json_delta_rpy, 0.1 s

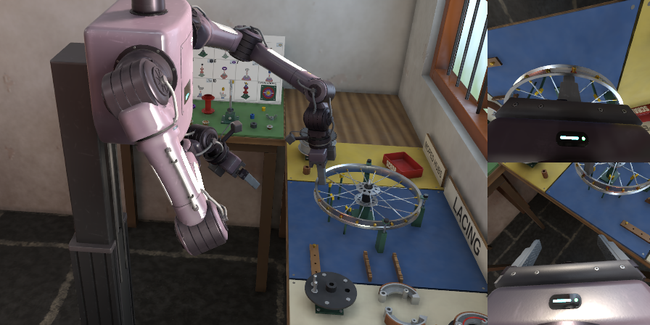R 259 158 171, 49 44 -75, 67 -74 0, 110. L 502 270 101, 17 -4 -98, 25 97 0, 0. Base. Camera 314 -1125 952, -3 87 -50, 100 6 4

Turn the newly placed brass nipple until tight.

{"left": {"position": {"x": 1.7, "y": 4.5, "z": 2.0}, "rotation": {"roll": 0.1, "pitch": 0.3, "yaw": -1.5}}}
